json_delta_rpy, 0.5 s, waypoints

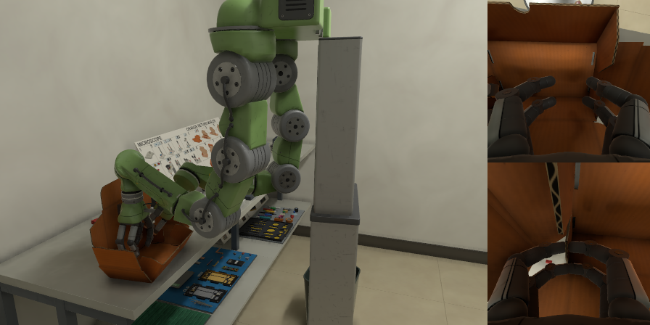R 484 -96 60, 62 -10 -78, -2 99 -14, 0, tips 18 -8 130, 18 7 130, -18 5 129, -18 -5 129. L 443 74 73, 1 0 -100, 0 100 0, 45, tips 18 33 141, 18 -28 140, -18 -28 139, -18 31 144. Base. Camera -128 992 596, 25 -94 -25, -97 -25 -2

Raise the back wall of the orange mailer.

{"right": {"position": {"x": 1.3, "y": 0.1, "z": -0.8}, "rotation": {"roll": 0.0, "pitch": 0.1, "yaw": 0.0}, "thumb": {"thumb_x": 0.2, "thumb_y": 13.0, "thumb_z": -9.2}, "index": {"index_x": 0.0, "index_y": -21.8, "index_z": -16.8}, "middle": {"middle_x": 0.0, "middle_y": -19.9, "middle_z": -14.2}, "ring": {"ring_x": 0.0, "ring_y": 18.9, "ring_z": -14.4}}, "left": {"position": {"x": 1.5, "y": 0.3, "z": -0.7}, "rotation": {"roll": 0.0, "pitch": 0.2, "yaw": 0.0}, "grip": 0.26, "thumb": {"thumb_x": 0.0, "thumb_y": -6.9, "thumb_z": -10.1}, "index": {"index_x": 0.0, "index_y": 5.4, "index_z": -8.4}, "middle": {"middle_x": 0.0, "middle_y": 6.0, "middle_z": -8.4}, "ring": {"ring_x": 0.0, "ring_y": -7.4, "ring_z": -12.2}}, "base": {"forward": 0.1, "left": 0.2, "turn_left": 0.0}}
